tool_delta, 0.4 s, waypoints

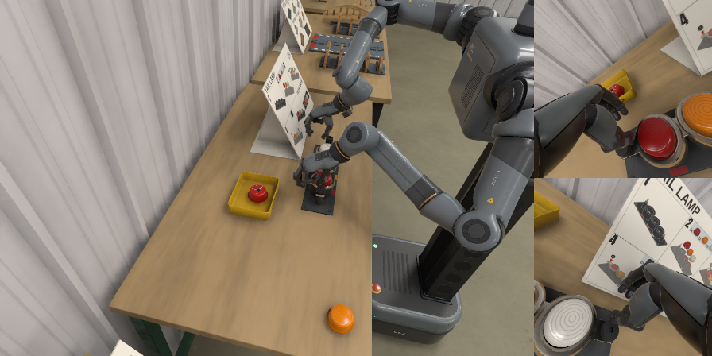R 209 692 1001, 0 100 0, -90 0 43, 34, tips 19 24 123, 26 74 125, 6 74 124, -13 40 67. L 160 691 737, 0 100 0, 100 0 -9, 32, tips 18 -25 123, 26 -74 125, 6 -74 124, -13 -40 67. Base. Camera 767, 2 68 74, 100 -3 0

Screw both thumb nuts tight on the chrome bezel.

R486481501500500500506t496494501i500499500m500500500r500500500 L477512503500500500507t498508501i500500500m500500500r500500500 B500500499
